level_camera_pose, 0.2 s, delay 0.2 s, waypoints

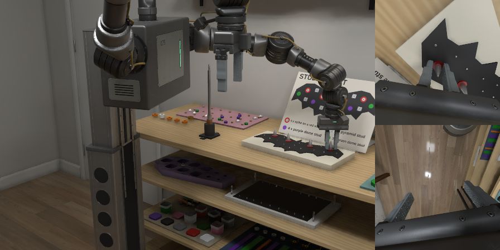R 97 228 1095, 0 100 0, 38 0 92, 110. L 555 633 1747, 0 100 0, -100 0 7, 21. Base. Camera 679, -1 29 96, 100 2 0
R524557524500600500538500592110 L639658687500600500400500507021 B500500500

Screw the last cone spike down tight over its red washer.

L639658687500600500433500426021
